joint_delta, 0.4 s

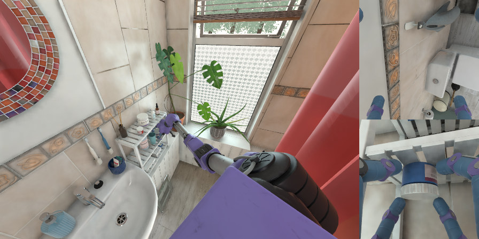R joints 36 23 51 56 -65 -59, 817 -479 248, 62 13 -78, 39 80 45, 76, tips 0 -48 179, 47 0 179, 0 48 179, -48 0 179. L joints 41 129 139 -87 96 -98, 351 372 754, 41 15 -90, -22 -94 -26, 195, tips 0 110 179, 110 0 179, 0 -110 179, -110 0 179. Head -43 35. Camera 84 -60 971, 60 -55 -58, -68 -73 0

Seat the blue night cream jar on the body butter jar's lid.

R533489453480496493488t500507500i494500500m500494500r506500500 L500500500501500500500
